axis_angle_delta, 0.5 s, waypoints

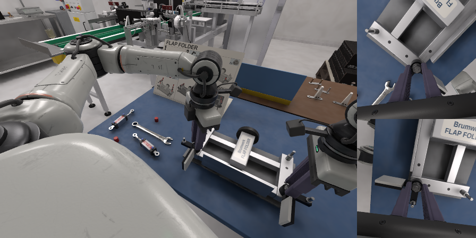R 462 -20 86, 1 0 -100, 95 30 1, 24. L 389 251 87, 0 0 -100, -43 -90 0, 24. Base. Camera 127 61 482, 50 54 -67, 73 -68 0

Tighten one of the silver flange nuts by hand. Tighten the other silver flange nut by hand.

right position: 0.0 0.0 0.0; rotation: 0.00 0.00 1.00 60.5; gripper: 2.5
left position: 0.0 0.0 0.0; rotation: 0.00 -0.01 1.00 60.6
